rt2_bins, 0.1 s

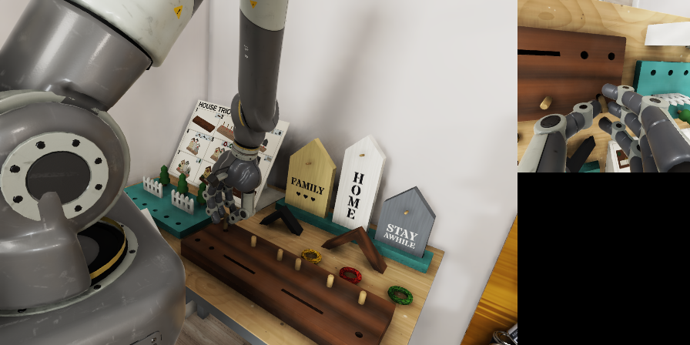R 440 267 88, -4 24 -97, -24 94 24, 8, tips 0 -16 175, 30 6 176, 0 15 178, -30 3 176. Base. Camera 41 -315 492, 60 71 -38, 78 -62 8

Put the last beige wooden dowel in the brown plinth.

0 128 128 126 128 128 128 255 128 128 128 128 128 128 128 128 128 128 128 128 128 128 128
